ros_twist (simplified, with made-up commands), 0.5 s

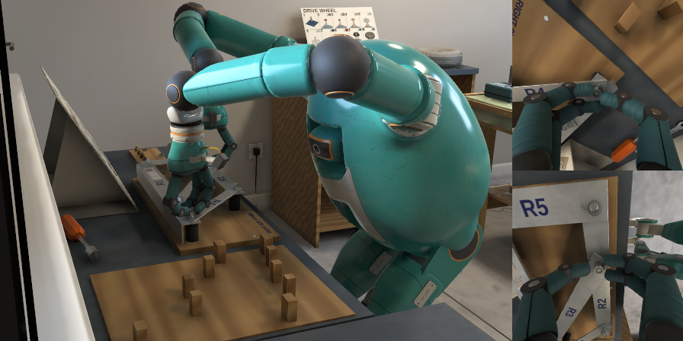R 385 -132 59, 0 0 -100, -100 3 0, 17, tips 0 -18 129, 12 16 131, -12 16 130. L 520 164 59, 0 -1 -100, 81 59 -1, 1, tips 0 11 129, 12 -13 131, -12 -2 127. Base. Camera 830 1262 504, -36 -88 -30, -93 37 1

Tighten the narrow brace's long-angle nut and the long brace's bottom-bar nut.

right_twist: {linear: {x: 0.005, y: 0.003, z: 0.000}, angular: {x: -0.02, y: -0.01, z: 1.46}}
right_gripper: {position: 0.007}
right_thumb: {thumb_x: 0.000, thumb_y: 0.009, thumb_z: 0.000}
right_index: {index_x: 0.000, index_y: -0.010, index_z: 0.000}
right_middle: {middle_x: 0.000, middle_y: -0.009, middle_z: 0.000}
left_twist: {linear: {x: -0.008, y: -0.001, z: -0.001}, angular: {x: 0.00, y: -0.02, z: -1.91}}
left_gripper: {position: 0.000}
left_thumb: {thumb_x: 0.000, thumb_y: -0.004, thumb_z: -0.002}
left_index: {index_x: 0.000, index_y: 0.005, index_z: -0.002}
left_middle: {middle_x: 0.000, middle_y: 0.002, middle_z: -0.002}
cmd_vel: {linear: {x: 0.000, y: 0.000}, angular: {z: 0.000}}
